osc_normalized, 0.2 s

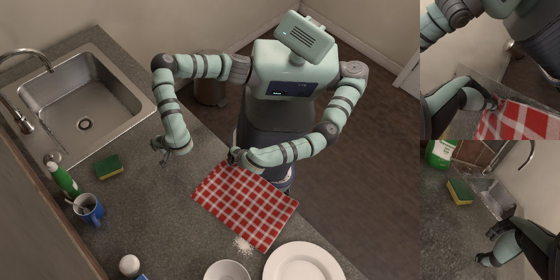R 440 -494 80, 0 0 -100, -64 -77 0, 38, tips 13 14 105, 17 65 106, 4 64 105. L 435 -226 17, 8 -17 -98, 89 46 -1, 0, tips 11 -38 105, 16 -43 105, 4 -39 106. Camera 1025 -306 1159, -51 -1 -86, -5 100 2

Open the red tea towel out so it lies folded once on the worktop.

[0.000, 0.000, 0.000, 0.000, 0.000, 0.000, 0.06, 0.000, 0.000, 0.000, 0.000, 0.000, 0.000, 0.000, 0.000, 0.000, -0.023, -0.009, -0.006, 0.000, 0.000, 0.000, 1.00, -0.005, 0.064, 0.022, 0.005, -0.043, 0.013, -0.006, -0.042, 0.007]
